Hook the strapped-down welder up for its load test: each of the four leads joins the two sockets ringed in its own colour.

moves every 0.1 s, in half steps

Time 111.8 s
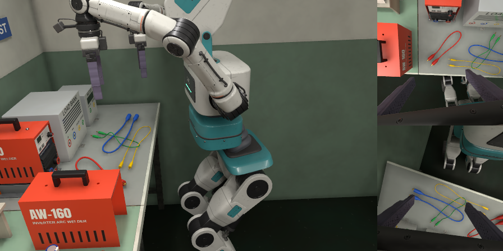C527 R445602587500600500521500402128e471552655 L425585486500600500479500598128e493541466

hold
B500500502
B500500508
B500500517
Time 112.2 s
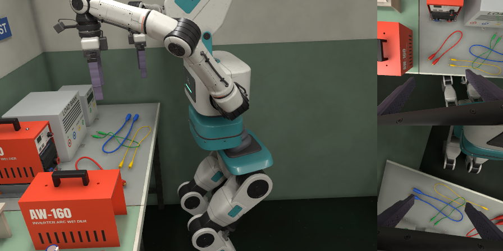C527 R445602585500600500522500403128e470552655 L426585485500600500478500597128e494541466

B500500525
B500500533
L501500499 B500500540
R500500497 B500500547
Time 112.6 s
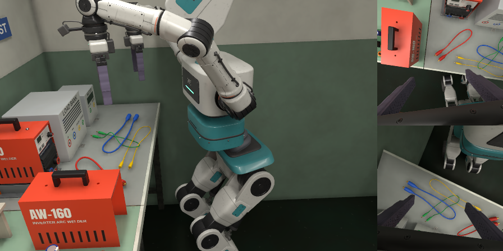C527 R442602575500600500533500406128e460552648 L434585473500600500467500594128e503541463

B500500553
L501500499 B500500559
B500500565
B500500569
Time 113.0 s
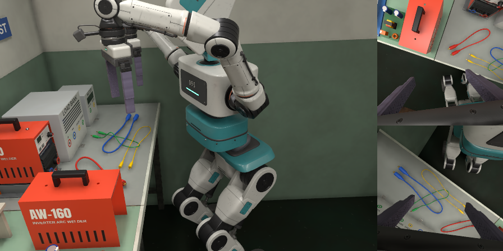C527 R439602557500600500550500414128e444552633 L452585456500600500450500586128e520541459

B500500573
L500500500 B500500576
B500500579
B500500580
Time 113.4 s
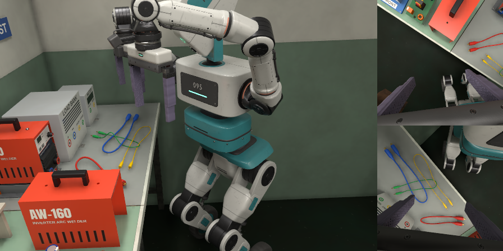C527 R441602535500600500569500428128e428552610 L477585439500600500431500572128e543541458

B500500580
B500500580
B500500579
B500500577
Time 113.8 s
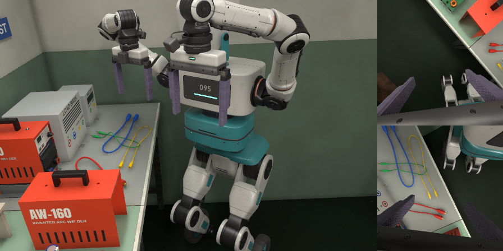C527 R449602513500600500585500447128e417552582 L507585429500600500415500553128e566541464

B500500574
B500500570
B500500566
B500500561
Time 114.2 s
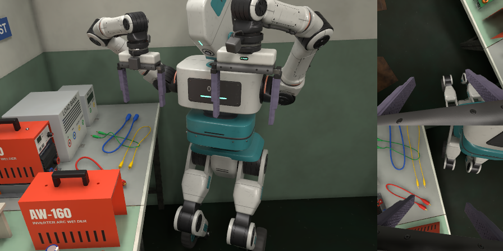C527 R459602496500600500594500467128e414552556 L534585427500600500406500533128e585541474

B500500556
B500500549
B500500542
B500500535
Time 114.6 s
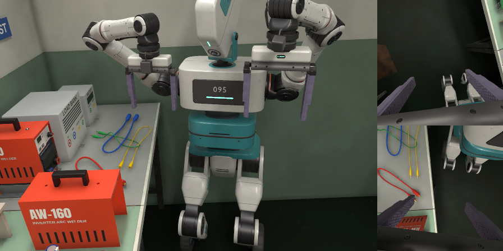C527 R468602486500600500598500481128e415552538 L553585428500600500402500519128e597541483

L497500500 B500500527
R499500501 B500500519
B500500511
B502500504
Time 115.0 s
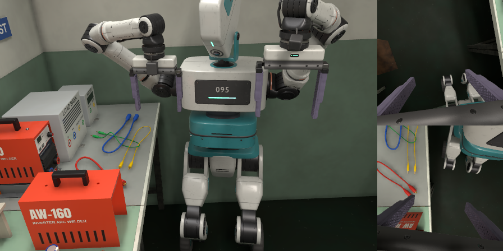C527 R472602483500600500599500486128e416552531 L559585430500600500401500514128e601541487

B511500501
R499500499 L499500499 B525500500
B540500500
B550500500
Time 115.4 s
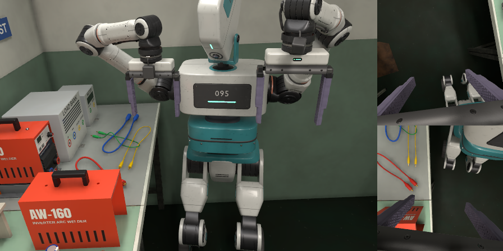C527 R470602470500600500599500486128e414552521 L557585417500600500401500514128e600541477

B555500501
B554500501
B548500501
B538500500
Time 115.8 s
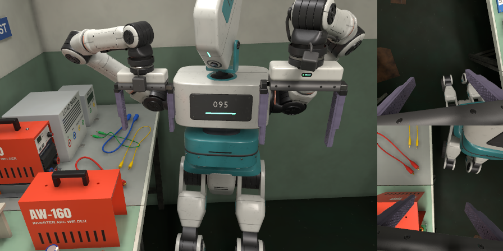C527 R467602447500600500599500486128e411552497 L554586394500600500401500514128e596541454

B524500500
hold
B499500495
B498500487
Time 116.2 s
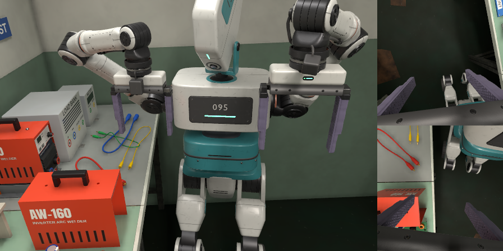C527 R466602445500600500599500485128e410552491 L552585390500600500401500515128e595541447

B499500479
B500500471
R499500501 L499500499 B501500462
B501500455
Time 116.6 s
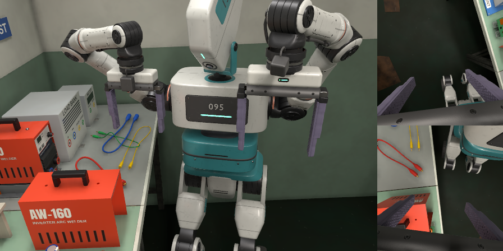C527 R459602451500600500597500475128e409552502 L539585388500600500403500525128e589541442

B500500448
L499500501 B500500442
B500500437
B500500432
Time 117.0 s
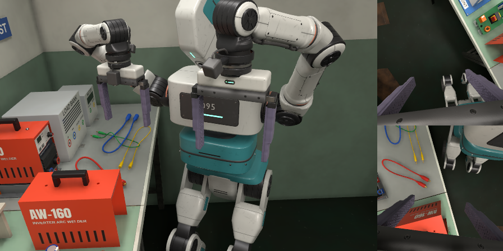C527 R448602465500600500591500458128e408552523 L515585388500600500409500542128e575541432

R499500501 B500500428
B500500424
B500500422
B500500421
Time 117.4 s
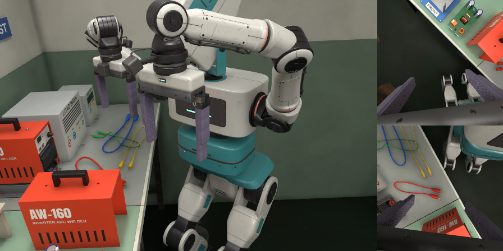C527 R438602485500600500578500437128e413552551 L486585394500600500422500563128e554541423

B500500420
B500500420
L499500501 B500500421
B500500424
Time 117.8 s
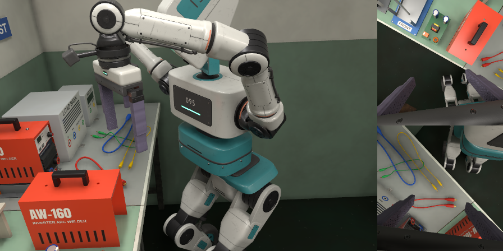C527 R434602508500600500560500420128e426552578 L457585408500600500440500580128e531541419

L500500500 B500500427
B500500430
B500500435
B500500441
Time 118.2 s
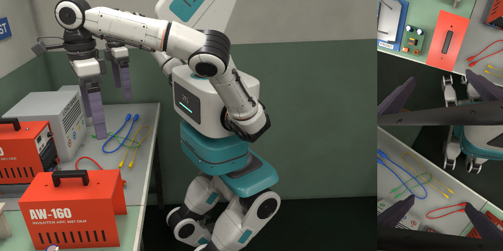C527 R434602527500600500542500409128e442552598 L437585425500600500458500591128e510541421

R501500499 L501500499 B500500446
B500500453
B500500460
B500500468
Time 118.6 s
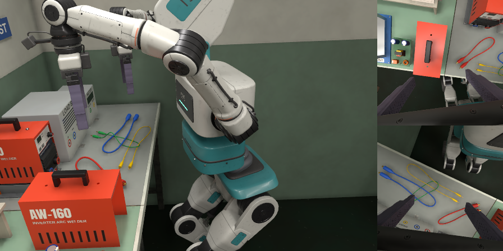C527 R437602540500600500529500404128e455552610 L425585439500600500471500596128e496541424

R499500499 B500500476
L501500499 B500500484
B500500493
L500500497
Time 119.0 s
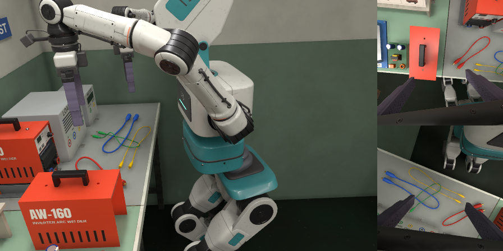C527 R438602544500600500525500403128e460552613 L422585443500600500475500597128e492541426

hold
hold
hold
R497506503500512500497
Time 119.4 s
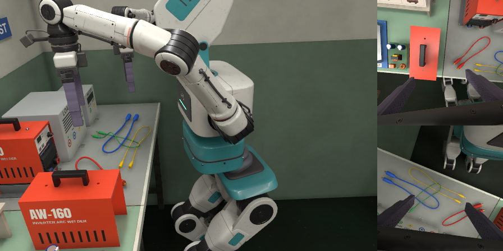C527 R438602543500600500524500403128e460552613 L422585442500600500475500597128e492541425

R492512506500524497491
R486518511500540497500
R480524514500554494484
R477530517500562494500
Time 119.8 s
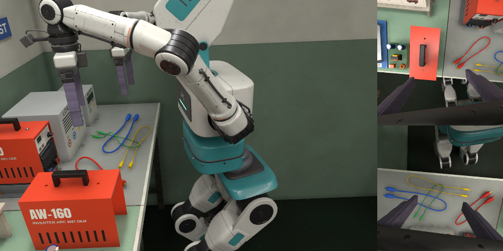C527 R434607546503600499490500401112e460553614 L422585442500600500475500597128e492541425

R476532518499566496493
R477532517499568496500e490530521
R477532517497570494492e486536523
R475532517497570494500e494530523
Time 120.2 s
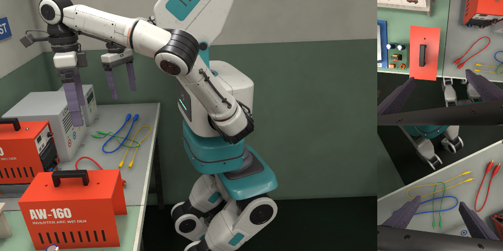C527 R429614550506600495441500420097e458559619 L422585442500600500475500597128e492541425

R475532517496568496493e496534524
R475532514494568497500
R473532516496570499493
R475532517496570499500e503534525
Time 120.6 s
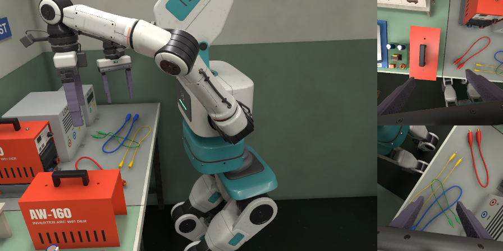C527 R423622553505599489408500461083e458566624 L422585442500600500475500597128e492541425

R473530516496568499492e504538527
R472532517494568500500e506538525
R472532517494570500493e507538524
R472530517493570501500e511532523
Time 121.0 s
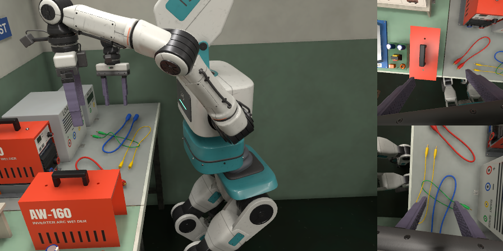C527 R417629557498599483401500514068e459574629 L422585442500600500475500597128e492541425

R470532518493570501493
R470532518494568503500e509530517
R472532520497568503493e506528514
R469532520496570504500e506522511
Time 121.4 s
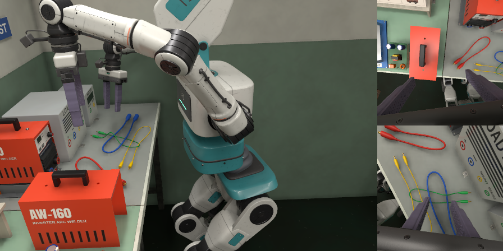C527 R410636561487598484422500562054e461581633 L422585442500600500475500597128e492541425

R470530521496570504492e507516510
R470532521496570504500e503514506
R470532521497570506493e497514503
R472530523499568507500e493510499
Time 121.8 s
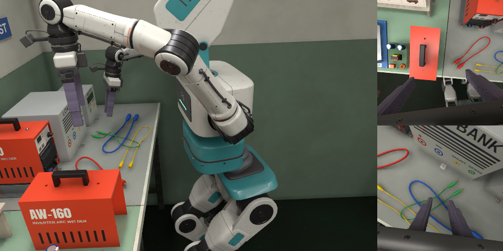C527 R404643566476597491465500594039e461584635 L422585442500600500475500597128e492541425

R473530524499568507493e490504496
R473532524500570506500
R473532524500570506494
R475530523500566506500e473500482
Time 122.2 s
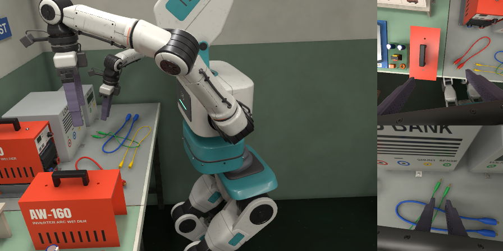C527 R398650571471595505517500599026e458584632 L422585442500600500475500597128e492541425

R479526521500560506497
R484520516501546504500
R490514510501530504500
R496506507501514501500
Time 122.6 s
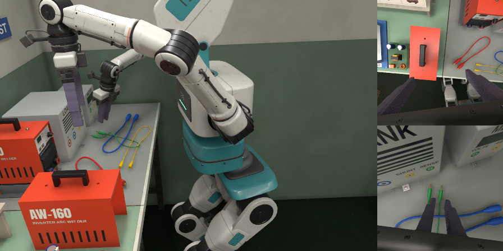C527 R395654574471594515546500589023e453584629 L422585442500600500475500597128e492541425

R500500503500504500500
R500500500
hold
R500502500
R496514501500498500500
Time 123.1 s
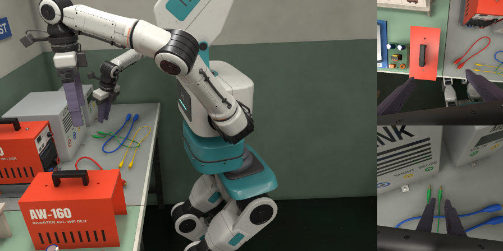C527 R394654574471595515546500589023e453584629 L422585442500600500475500597128e492541425

R493528504
R487546507500496500500
R483558509e492526500
R483556509e490526499
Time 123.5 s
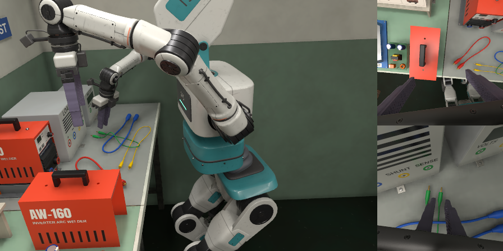C527 R392664576471595515544500590023e451587628 L422585442500600500475500597128e492541425

R486546506
R489536506
R492528506
R494514503
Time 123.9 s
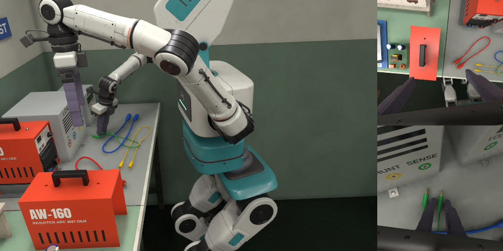C527 R389672577471595514544500590023e450590628 L422585442500600500475500597128e492541425

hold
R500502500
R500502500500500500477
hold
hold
